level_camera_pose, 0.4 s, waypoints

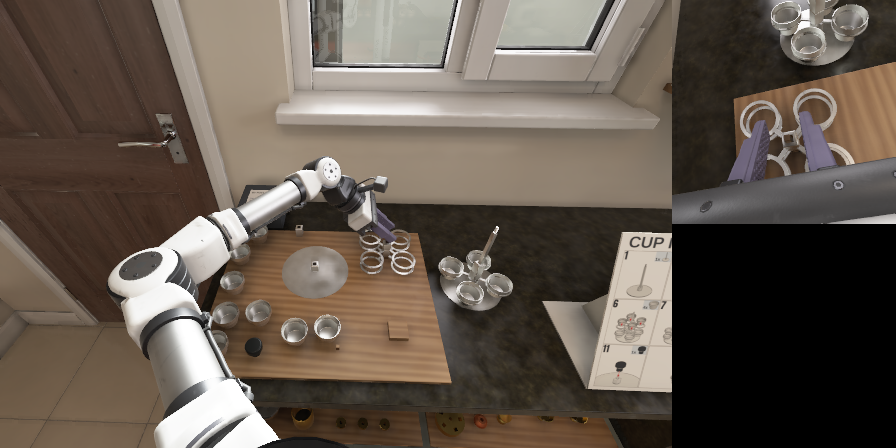R 127 533 547, 71 71 -2, -3 0 -100, 32. Base. Head -15 43. Camera 635, 0 68 73, 100 0 0
R532633387571571498497500400032 B500500500 E500500

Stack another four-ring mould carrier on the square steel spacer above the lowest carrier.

R531642387570571498497500400032
